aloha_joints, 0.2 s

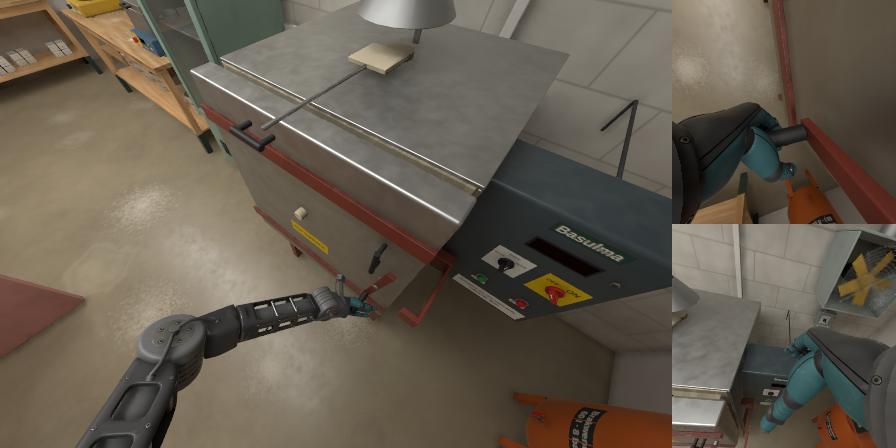R joints 31 137 29 106 119 -109 94, 274 -354 1700, 31 14 -94, 37 -93 -2, 96, tips 15 -12 123, 21 106 124, 4 106 125, -13 107 122. L joints 58 8 -114 74 -99 25 -51, 368 -167 897, -31 -89 -34, -33 -24 91, 29, tips 15 -25 125, 21 -69 125, 4 -69 125, -13 -69 121. Torso joints 570. Base. Camera 227 -15 1720, 52 -11 -85, -21 -98 0
[1.004, 0.143, -1.981, 1.288, -1.732, 0.436, -0.893, 0.30, 0.015, -0.025, 0.125, 0.021, -0.069, 0.125, 0.004, -0.069, 0.125, -0.013, -0.069, 0.121, 0.548, 2.390, 0.500, 1.858, 2.080, -1.900, 1.646, 1.00, 0.015, -0.012, 0.123, 0.021, 0.106, 0.124, 0.004, 0.106, 0.125, -0.013, 0.107, 0.122, 0.570, 0.000, 0.000, 0.000]

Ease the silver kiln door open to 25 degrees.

[1.044, 0.189, -2.002, 1.343, -1.734, 0.429, -0.878, 0.37, 0.015, -0.021, 0.125, 0.021, -0.072, 0.125, 0.004, -0.072, 0.125, -0.013, -0.073, 0.121, 0.551, 2.386, 0.498, 1.866, 2.079, -1.898, 1.650, 1.00, 0.015, -0.012, 0.123, 0.021, 0.106, 0.124, 0.004, 0.106, 0.125, -0.013, 0.107, 0.122, 0.572, 0.000, 0.000, 0.000]
